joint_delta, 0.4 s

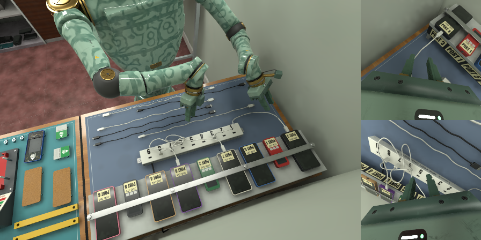R joints 85 1 -99 87 101 -114 97, 454 17 141, 29 -23 -93, -44 83 -34, 29. L joints 31 37 -29 104 38 -98 -94, 565 345 143, 64 31 -71, 43 -90 0, 32. Torso joints 388. Base. Camera 781 -194 832, -42 21 -88, 47 88 -1

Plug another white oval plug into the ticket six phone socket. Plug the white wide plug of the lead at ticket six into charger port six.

R503536482513599446372500 L479417515499446350645500 B500500500
